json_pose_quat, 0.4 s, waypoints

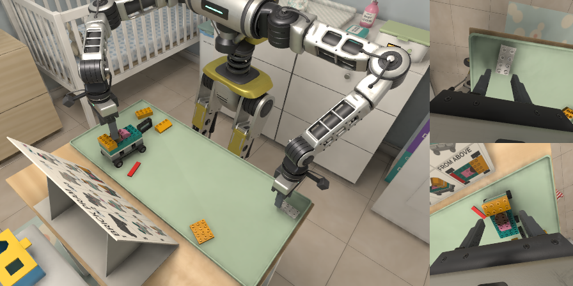R 518 -55 138, 1 0 -100, -9 -100 0, 76. L 257 467 39, 0 0 -100, 100 3 0, 44. Base. Camera 789 657 787, -52 -48 -71, -71 71 4
{"right": {"position": [0.518, -0.055, 0.138], "rotation": [0.000, -0.999, 0.046, -0.004], "gripper": 0.076}, "left": {"position": [0.257, 0.467, 0.039], "rotation": [0.002, -0.698, -0.716, 0.000], "gripper": 0.044}, "base": [0.000, 0.000, 0.000]}

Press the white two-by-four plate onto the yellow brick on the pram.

{"right": {"position": [0.408, -0.086, 0.131], "rotation": [0.002, -0.962, 0.272, 0.000]}, "left": {"position": [0.257, 0.467, 0.040]}}
